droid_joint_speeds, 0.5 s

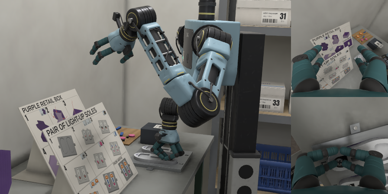R joints -11 12 -62 113 -5 -93 99, 183 18 25, 5 6 -100, 80 -60 1, 1, tips 19 -9 107, 19 8 106, -19 13 109, -19 -12 109. L joints 18 47 17 134 94 -90 78, 412 199 454, 44 -69 -57, -85 -53 0, 85, tips 19 51 131, 19 -51 131, -19 -51 131, -19 51 131. Torso joints 836. Base. Camera 383 1582 592, -7 -98 -19, -100 6 3

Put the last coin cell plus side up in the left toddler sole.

[-0.01, 0.03, 0.01, 0.02, 0.00, 0.01, 0.00, 0.99, 0.000, 0.000, 0.000, 0.000, 0.000, 0.000, 0.000, 0.000, 0.000, 0.000, 0.000, 0.000, 0.00, 0.00, 0.00, 0.00, 0.00, 0.00, 0.00, 0.23, 0.000, 0.000, 0.000, 0.000, 0.000, 0.000, 0.000, 0.000, 0.000, 0.000, 0.000, 0.000, 0.000, 0.000, 0.000, 0.000]
